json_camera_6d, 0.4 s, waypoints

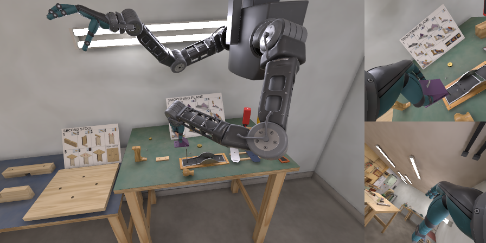R -377 -296 553, -67 74 -9, -53 -56 -64, 96, tips 15 -12 123, 21 106 124, 4 106 125, -13 107 122. L -11 83 861, 5 88 47, 10 46 -88, 26, tips 15 -18 124, 16 -74 125, 6 -45 63, -10 -43 56. Base. Camera 680, -5 -88 -47
{"right": {"position": [-0.377, -0.296, 0.553], "rotation": [0.518, 0.381, -0.766, -0.531, -0.559, -0.637], "gripper": 0.096, "thumb": [0.015, -0.012, 0.123], "index": [0.021, 0.106, 0.124], "middle": [0.004, 0.106, 0.125], "ring": [-0.013, 0.107, 0.122]}, "left": {"position": [-0.011, 0.083, 0.861], "rotation": [0.994, -0.092, 0.064, 0.100, 0.462, -0.881], "gripper": 0.026, "thumb": [0.015, -0.018, 0.124], "index": [0.016, -0.074, 0.125], "middle": [0.006, -0.045, 0.063], "ring": [-0.010, -0.043, 0.056]}, "base": [0.000, 0.000, 0.000]}

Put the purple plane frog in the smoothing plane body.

{"right": {"position": [-0.377, -0.296, 0.553], "rotation": [0.518, 0.381, -0.766, -0.531, -0.559, -0.637], "gripper": 0.096, "thumb": [0.015, -0.012, 0.123], "index": [0.021, 0.106, 0.124], "middle": [0.004, 0.106, 0.125], "ring": [-0.013, 0.107, 0.122]}, "left": {"position": [0.080, 0.057, 0.870], "rotation": [0.993, -0.106, 0.058, 0.101, 0.462, -0.881], "gripper": 0.011, "thumb": [0.020, -0.058, 0.110], "index": [0.021, -0.034, 0.109], "middle": [0.006, -0.045, 0.063], "ring": [-0.010, -0.043, 0.055]}, "base": [0.000, 0.000, 0.000]}
